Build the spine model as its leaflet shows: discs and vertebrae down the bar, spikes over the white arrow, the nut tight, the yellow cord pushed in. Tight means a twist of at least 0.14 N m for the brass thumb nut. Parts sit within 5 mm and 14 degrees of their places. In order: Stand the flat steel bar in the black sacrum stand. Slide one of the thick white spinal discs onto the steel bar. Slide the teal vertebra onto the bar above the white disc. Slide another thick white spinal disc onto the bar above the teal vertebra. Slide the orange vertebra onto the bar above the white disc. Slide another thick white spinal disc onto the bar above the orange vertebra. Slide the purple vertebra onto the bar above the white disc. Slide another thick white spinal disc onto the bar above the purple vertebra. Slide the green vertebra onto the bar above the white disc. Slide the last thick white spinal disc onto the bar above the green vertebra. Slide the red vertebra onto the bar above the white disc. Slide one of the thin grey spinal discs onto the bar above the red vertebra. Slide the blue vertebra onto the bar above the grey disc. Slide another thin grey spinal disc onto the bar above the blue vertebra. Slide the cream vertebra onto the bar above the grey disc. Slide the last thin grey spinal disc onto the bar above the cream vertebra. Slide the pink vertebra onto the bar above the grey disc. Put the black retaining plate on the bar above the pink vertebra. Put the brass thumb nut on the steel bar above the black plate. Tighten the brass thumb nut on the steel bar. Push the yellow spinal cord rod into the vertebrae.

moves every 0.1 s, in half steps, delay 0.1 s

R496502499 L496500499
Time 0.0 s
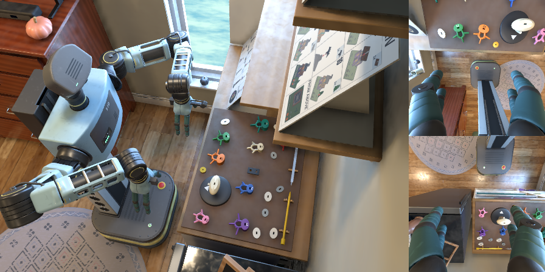C560 R428791366500600500522500598112t519434631i519566631m481566631r481434631e357723330 L457806446500600500478500403111t519566631i519434631m481434631r481566631e448777516

R496502499504500499500
R497504507514500499500
R501506522532500497500e516510490
R508502541555502491500e509522475
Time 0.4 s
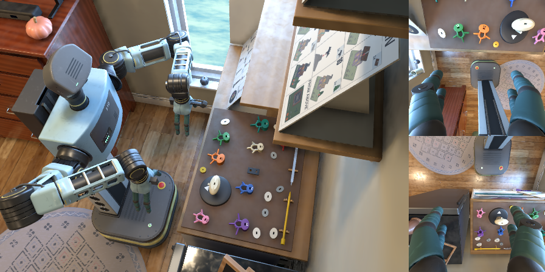C560 R428791368500600508521492597112t519434631i519566631m481566631r481434631e357725328 L457805446500600500478500403111t519566631i519434631m481434631r481566631e448777516

R518492558580504483500e499542461
R534472566603510474500e494564446
R553446562619520464500e490586439 L497502497
R572420537630536457500e485608436
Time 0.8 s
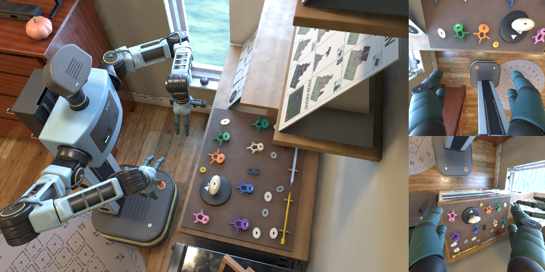C560 R434787381514579560521438576112t519434631i519566631m481566631r481434631e352736318 L457805446500600500478500403111t519566631i519434631m481434631r481566631e448777516

R589406496634554457500e484626440
R603416447631572463500e484634450
R611454402623586480500e496632464
R608520380610592505500e504628474
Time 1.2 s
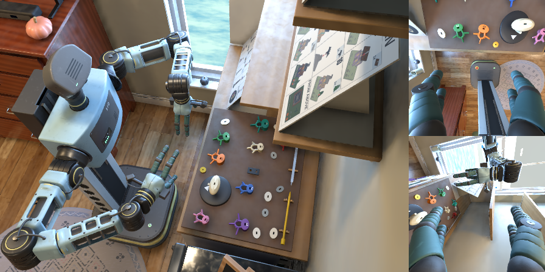C560 R454770377555509583516401500112t519434631i519566631m481566631r481434631e348759309 L457806446500600500478500403111t519566631i519434631m481434631r481566631e448777516

R601614405605590543500e522694489
R571686442591574571500
R541696480572554578500
R516690525558530583500e522684552
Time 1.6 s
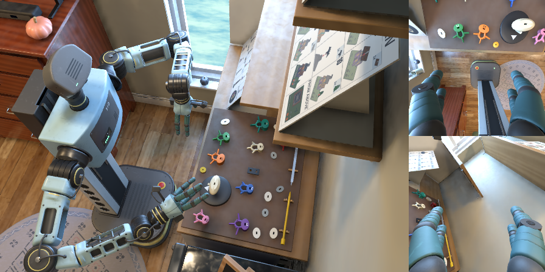C560 R472794363587496548530427438112t519434631i519566631m481566631r481434631e350790309 L457806446500600500478500403111t519566631i519434631m481434631r481566631e448777516

R507672564557512587500
R499652593560500589500 L496500499
R492620598554494580500e558608564
R484588590542490566500e553584560
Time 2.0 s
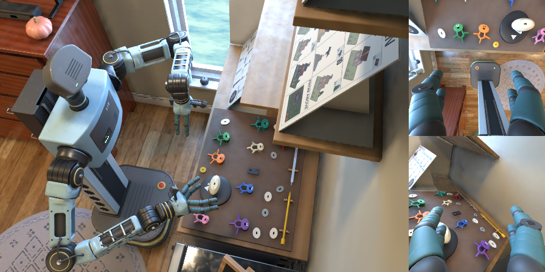C560 R474822377584524548553475419112t519434631i519566631m481566631r481434631e355813318 L457805446500600500478500403111t519566631i519434631m481434631r481566631e448777516

R480558572530488549500e546560547
R482534547517492531500
hold
R493506506503498505500
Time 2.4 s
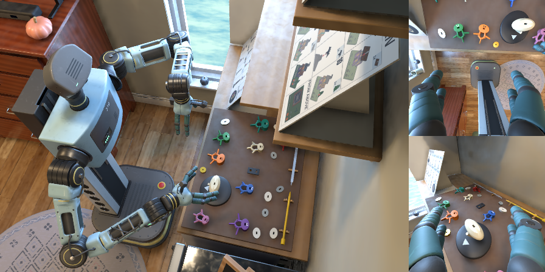C560 R471830387575535556560499420112t519434631i519566631m481566631r481434631e358819324 L457806446500600500478500403111t519566631i519434631m481434631r481566631e448777516

hold
hold
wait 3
R497502495
R494502491
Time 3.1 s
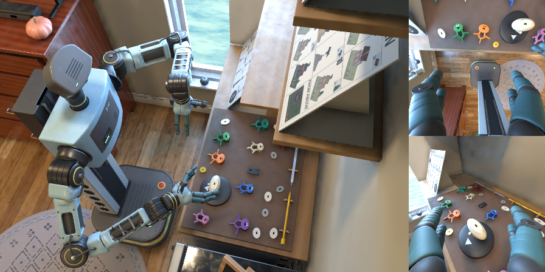C560 R471830387574535557561500420112t519434631i519566631m481566631r481434631e359819323 L457806446500600500478500403111t519566631i519434631m481434631r481566631e448777516

hold
hold
R495502497
hold
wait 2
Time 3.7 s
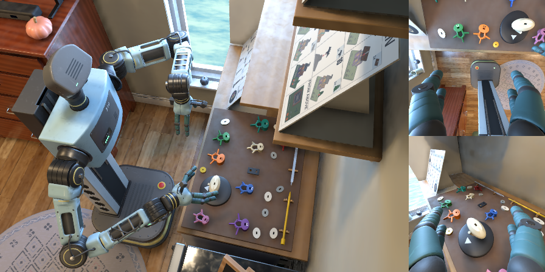C560 R471830387574535557561500420112t519434631i519566631m481566631r481434631e358819323 L457806446500600500478500403111t519566631i519434631m481434631r481566631e448777516

L492504492497498503500
L480510478488494511500
L462518460476486522500
L443522439465478537500e490538517
L424518421455468554500e486544520
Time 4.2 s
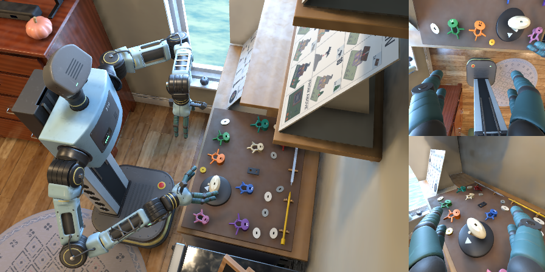C560 R471830387574535557561500420112t519434631i519566631m481566631r481434631e358819323 L453808442492599491483489402111t519566631i519434631m481434631r481566631e448781516

L410504406447456572500e481554523
L404480395443442591500e475564526
L411450389444428612500e468574530
L434418394446418632500e459580534
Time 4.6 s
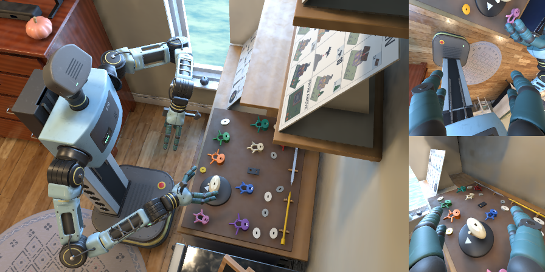C560 R471830387574535557561500420112t519434631i519566631m481566631r481434631e358819323 L437807424459579455523461411111t519566631i519434631m481434631r481566631e445790519

L474394405451412653500e449582538
L526386426459408670500e441582538
L585398449467408686500e435580538
L638424476471412702500e432578532
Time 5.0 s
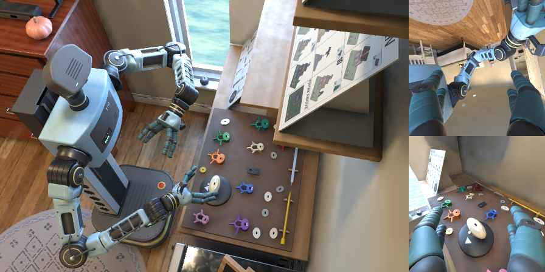C560 R471830387574535557561500420112t519434631i519566631m481566631r481434631e358819323 L434787407451514414587497450111t519566631i519434631m481434631r481566631e437803524

L675458500473422718500e431576522
L693500525467436729500e432576508
L691550546457444730500e434576497
L670602561449448721500e433572493
